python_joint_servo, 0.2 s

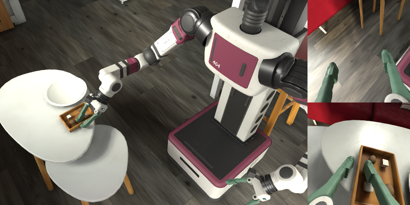R joints 13 34 80 -144 40 -4, 566 -334 495, 81 1 -59, 1 -100 1, 23. L joints -35 32 99 -90 35 -83, 283 270 428, 65 -43 -63, -58 -81 -5, 100. Torso joints 410. Camera 758 378 1392, -42 -51 -75, -78 63 1
right.servo_j([0.219, 0.598, 1.404, -2.505, 0.704, -0.064])
right.gripper.move(0.023)
left.servo_j([-0.605, 0.551, 1.730, -1.573, 0.618, -1.442])
left.gripper.move(0.100)
torso.move(0.410)

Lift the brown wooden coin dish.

right.servo_j([0.221, 0.597, 1.395, -2.497, 0.706, -0.070])
right.gripper.move(0.000)
left.servo_j([-0.604, 0.551, 1.730, -1.575, 0.618, -1.439])
